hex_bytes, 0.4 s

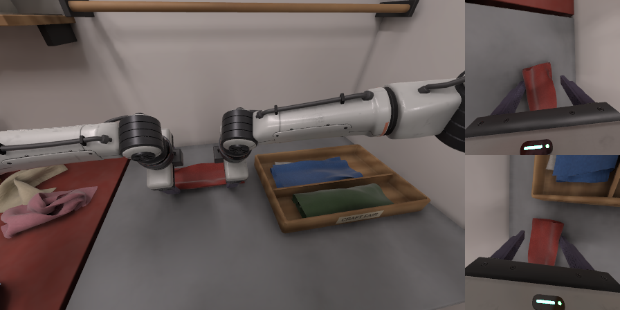R -12 368 426, -9 82 57, 13 58 -81, 94. L -171 368 402, -9 82 57, -13 -58 81, 95. Base. Camera 411, 0 60 80, 100 0 0

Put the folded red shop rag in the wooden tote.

8008098098177FC8065588037F97F97F27F97F953C800800800
